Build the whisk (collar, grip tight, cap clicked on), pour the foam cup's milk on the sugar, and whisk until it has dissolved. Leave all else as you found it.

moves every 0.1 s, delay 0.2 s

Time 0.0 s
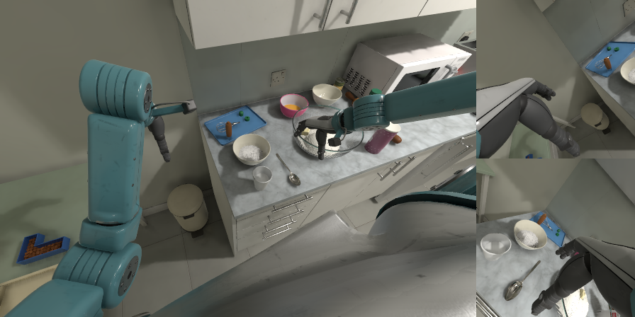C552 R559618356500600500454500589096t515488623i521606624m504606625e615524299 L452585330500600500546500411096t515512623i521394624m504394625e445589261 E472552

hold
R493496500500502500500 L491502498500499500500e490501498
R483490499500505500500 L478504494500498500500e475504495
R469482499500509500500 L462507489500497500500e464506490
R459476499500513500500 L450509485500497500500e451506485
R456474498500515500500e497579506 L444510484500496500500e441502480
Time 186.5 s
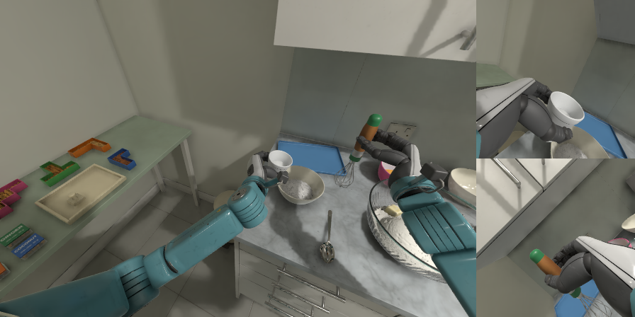C542 R576566343450500587587495550023t516532623i521570626m504570626e603602230 L529602362571544555555515418056t515490625i521418626m504420625e448608279 E512541

L499502508
hold
L500500500
hold
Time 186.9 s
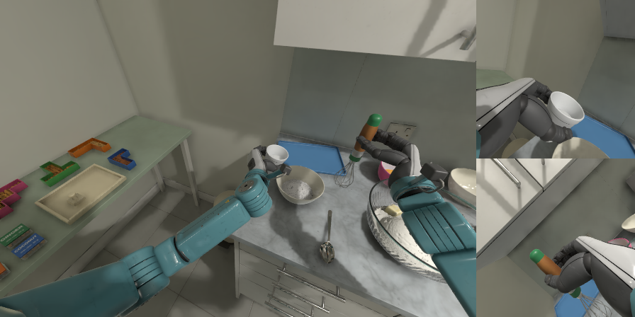C542 R576566343450500587586495550023t516533623i521570626m504570626e603602230 L528603366568544558557517420056t515490625i521418626m504420625e450607281 E512541

hold
L501500499501499504500
L502499499503499508500
L504499500503500510500t501493500
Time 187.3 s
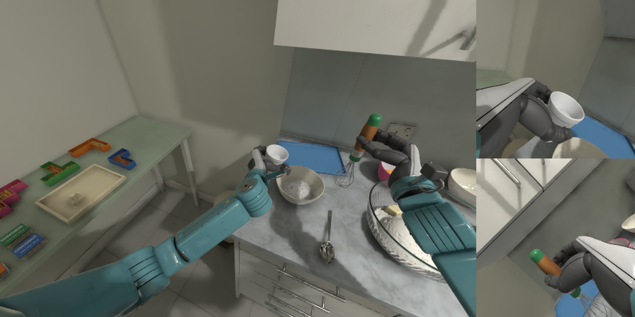C542 R576566343450500587586495550023t516533623i521570626m504570626e603602230 L528603366567545558557518420056t515490625i521418626m504420625e451607281 E512541

L503500500503500511500
L504500499504500514500
L506501498506500516500
L507502498506500517500e505494507
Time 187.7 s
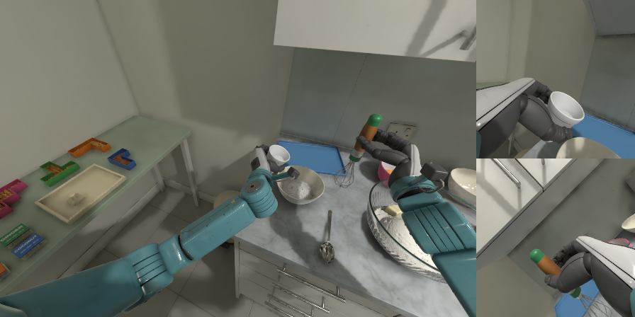C542 R576566343450500587586495550023t516533623i521570626m504570626e603602230 L530603366559553561553532421056t515490625i521418626m504420625e453605282 E512541

L507503497505500516500
L507502497505500515500
Rt504526489 L507503497505500515500
L507502498505500515500
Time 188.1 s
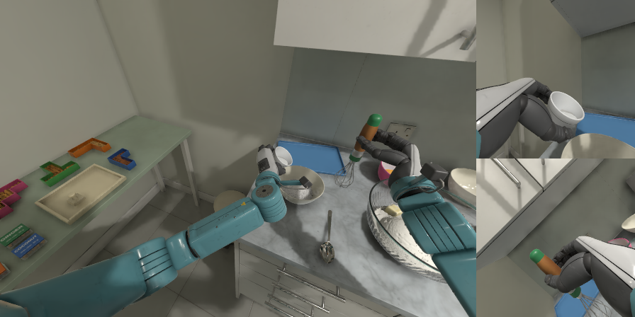C542 R576566343450500587586495550023t516533623i521570626m504570626e603602230 L532605365545560566543550425056t515490625i521418626m504420625e456603284 E512541

L506502498505500514500
L505500498504500514500e502492510
L504499498504500514500e500489514
L503499499504500513500e502490510
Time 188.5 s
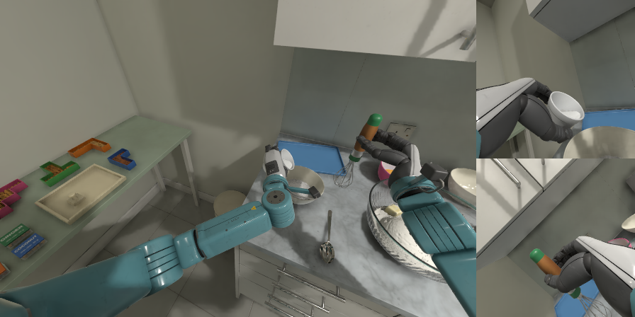C542 R576566343450500587586495550022t516533623i521570626m504570626e603602230 L534606364532563570531563429056t515490625i521418626m504420625e458601287 E512541

L504500499504500513500
R500500499 L505500498505501513500e505492507
L506500498505501514500e504489511
L505500498504500514500e504487513
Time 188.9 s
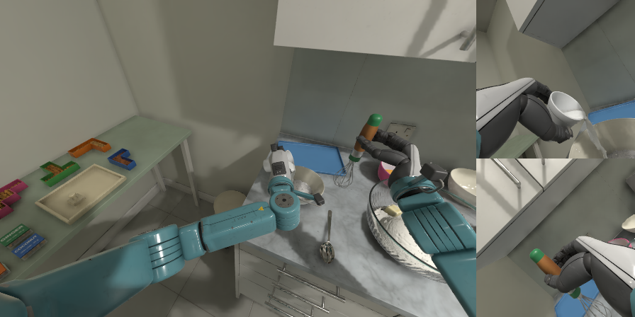C542 R576567343450500587586495550022t516533623i521570626m504570626e603602230 L535606364520564575518572433056t515490625i521418626m504420625e460597290 E512541

L505500498504500513500e506486512
L506499498504500513500e507486511
L506499498504500513500e508487509
L506499498504500514500e509493503
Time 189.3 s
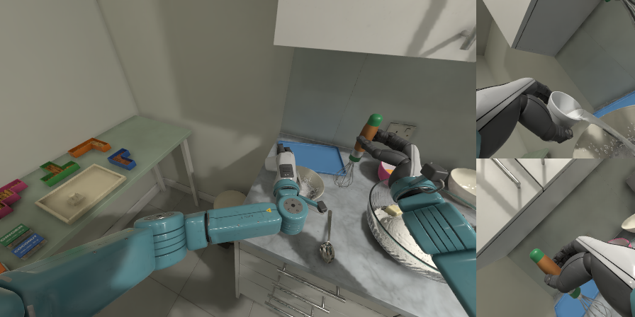C542 R576566342450500587586495550022t516533623i521570626m504570626e603602230 L537605363506561579501579439056t515490625i521418626m504420625e462591295 E512541

L506499498504500514500
L507500497504500513500
L507500497505500513500
L507499497505500513500
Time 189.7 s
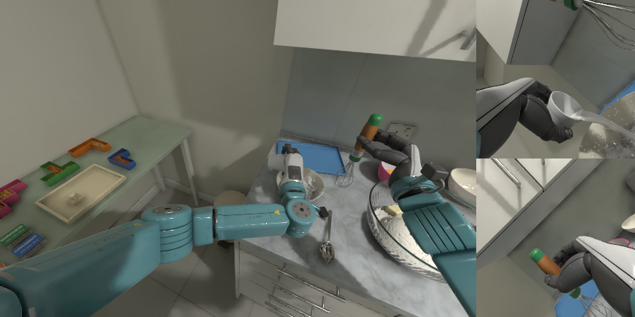C542 R576566342450500587586495550022t516533623i521570626m504570626e604602230 L539605362495556582487581444056t515490625i521418626m504420625e466589296 E512541

L507498498504500514500
L507498498504500514500
L507499497504500513500
L507500497504500512500
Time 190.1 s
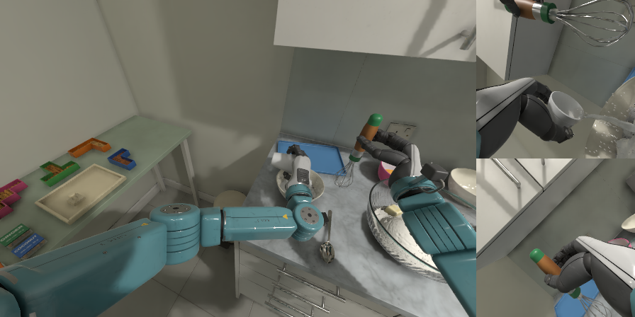C542 R576566342450500587586495550022t516533623i521570626m504570626e603602230 L542604362483547586468580450056t515490625i521418626m504420625e470587295 E512541

L507499498504501511500
L506499498504501510500
L505500498503500509500
L504500498502500507500
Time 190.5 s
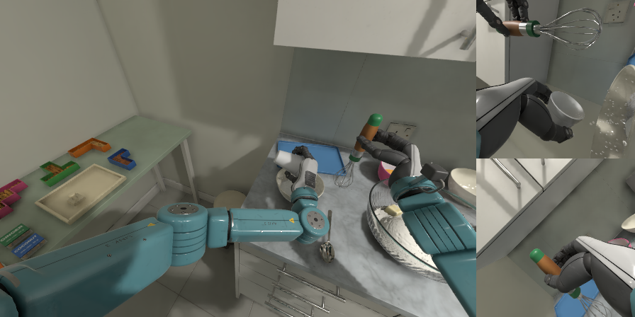C542 R576566342450500587586495550022t516533623i521570626m504570626e603602230 L544603361478540589457578454056t515490625i521418626m504420625e473586294 E512541

L503500499501500505500
L502500500501500503500
Lt499494499m501502500
hold
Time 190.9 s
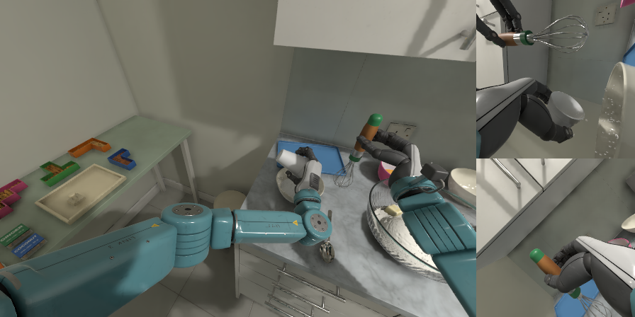C542 R576566342450500587586495550022t516533623i521570626m504570626e603602230 L546603360475536590450575456056t515490625i521418626m504420625e475586293 E512541

hold
hold
hold
hold
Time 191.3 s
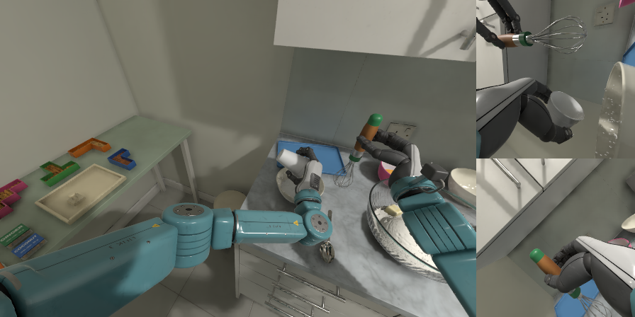C542 R576566342450500587586495550022t516533623i521570626m504570626e604602230 L546603360475536590450575456056t514490624i521418626m505420626e475586293 E512541

L494500502496500490500
L487501504493500478500e485504506
L481502506489500467500e477505509
L478502507486500459500e471508508
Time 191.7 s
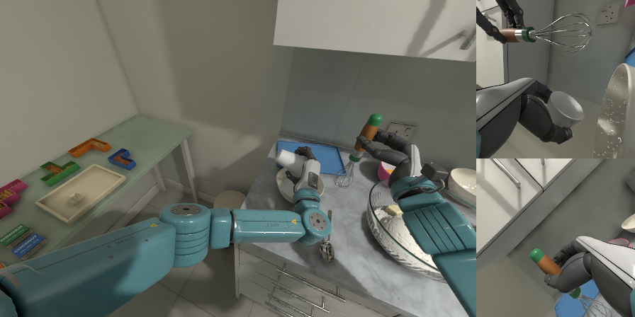C542 R576566342450500587586495550022t516533623i521570626m504570626e603602230 L543604361483546587467580451056t514490624i521418626m505420626e472587294 E512541

L478502507484500454500t501494500e468513504
L478502507484500451500e468516499
L480500507484499451500e469517495
L482498505484500453500e471516493
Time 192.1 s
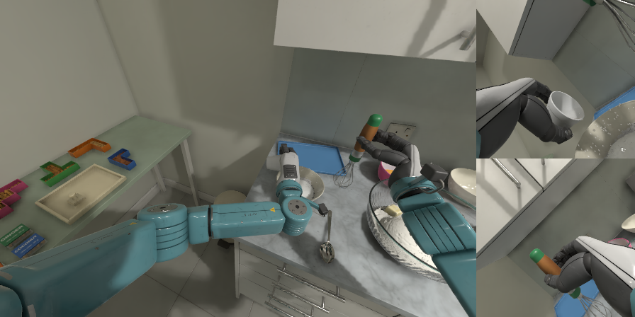C542 R576567342450500587586495550022t516533623i521570626m504570626e603602230 L535606364522564573520570432056t515490624i521418626m505420626e459591296 E512541

L488496497488502466500e476513494
R498500501 L494494488491504481500
R490500506500499500500 L498492478491508486500
R480500512 L498491469489510484500
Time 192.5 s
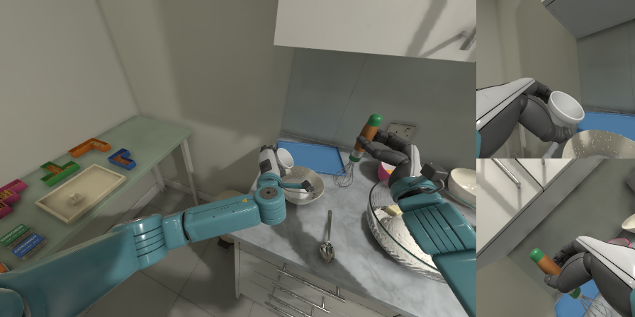C542 R576566343450500587586495550022t516533623i521570626m504570626e603602230 L532604362550560562543545422056t515490624i521418626m505420626e448597294 E512541

R469501519499498501500 L497496461488511482500e473513487
R461502523499497501500 L497501455488511482500e473514483
R458504525499496501500 L498510450488511482500e473516476
R460505524499496501500 L498519450489510483500e473517471
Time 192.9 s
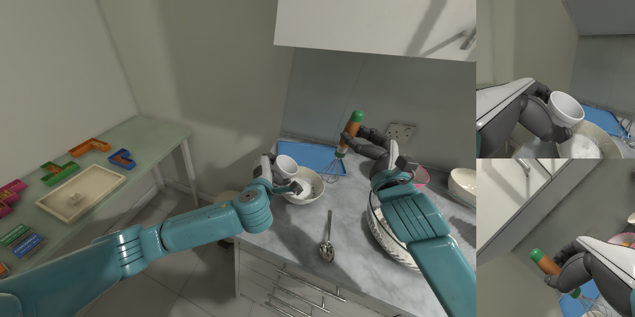C542 R564567350447500585585496553022t516533623i521570626m504570626e595605240 L532601345573553543538521410056t515490624i521418626m505420626e438602288 E512541

R472509516 L499534461492508487500e477516470
R487511507500498500500 L500546475495505492500e483514472
R497509502 L500544487497503496500
L500534494
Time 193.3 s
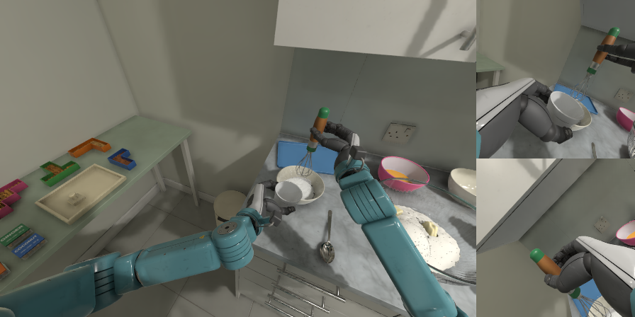C542 R552570357444500583583497556022t517533623i521570626m504570626e586607246 L532614329586542528530503405056t515490624i521418626m505420626e428609276 E512541

L500523498499501499500
L500514500
L500507501500500500500
L500505500
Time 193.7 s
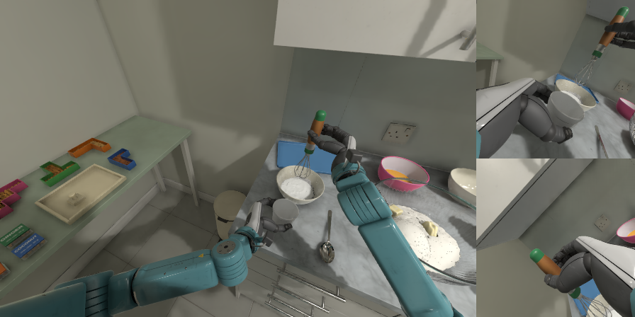C542 R552571357443500582582497557022t517533623i521570626m504570626e586607246 L532625327588541526528500404056t515490624i521418626m505420626e427611271 E512541

hold
hold
hold
hold
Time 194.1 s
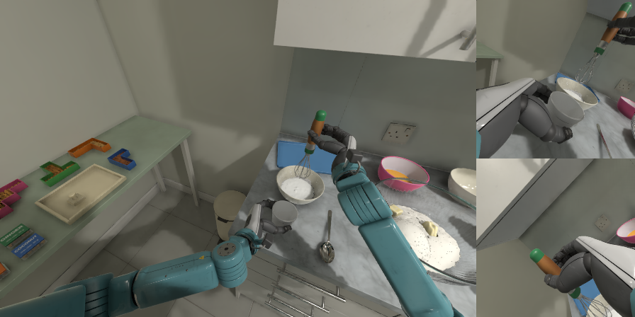C542 R552571357443500582582497557022t517533623i521570626m504570626e586607246 L532626327587541526528501404056t515490624i521418626m505420626e427611271 E512541

hold
Lt502494500
hold
hold
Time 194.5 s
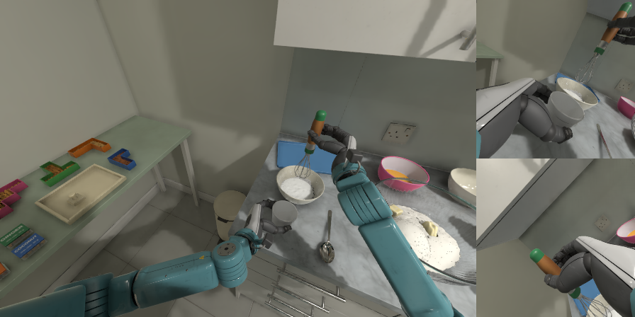C542 R552571357443500582582497557022t517533623i521570626m504570626e586607246 L532626327587541526528501404056t516490624i521418626m505420626e427611271 E512541

hold
hold
hold
Lt499494500
